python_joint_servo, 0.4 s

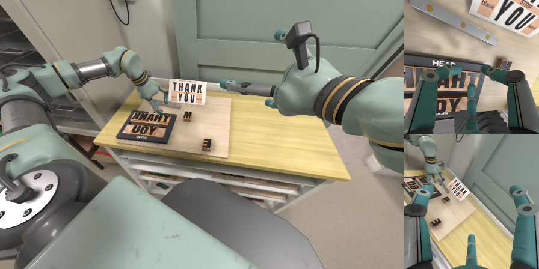R joints 115 28 -90 142 57 -70 -159, 413 81 379, 60 74 -29, 78 -63 0, 142, tips 0 -82 147, 71 41 147, -71 41 147. L joints 91 80 -96 98 -110 80 -31, 474 488 91, 28 -13 -95, 86 -40 31, 42, tips 0 29 147, 25 -14 146, -25 -14 147. Torso joints 316. Base. Camera 91 40 546, 55 32 -77, 50 -87 0
right.servo_j([2.014, 0.490, -1.563, 2.477, 0.996, -1.223, -2.779])
right.gripper.move(0.142)
right.move_thumb(0.000, -0.082, 0.147)
right.move_index(0.071, 0.041, 0.147)
right.move_middle(-0.071, 0.041, 0.147)
left.servo_j([1.595, 1.402, -1.669, 1.704, -1.928, 1.400, -0.539])
left.gripper.move(0.042)
left.move_thumb(0.000, 0.029, 0.147)
left.move_index(0.025, -0.014, 0.146)
left.move_middle(-0.025, -0.014, 0.147)
torso.move(0.316)
base.move(0.000, 0.000, 0.000)

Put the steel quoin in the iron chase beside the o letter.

left.servo_j([1.604, 1.260, -1.676, 1.483, -2.020, 1.520, -0.329])
left.gripper.move(0.043)
left.move_index(0.025, -0.015, 0.146)
left.move_middle(-0.026, -0.015, 0.147)
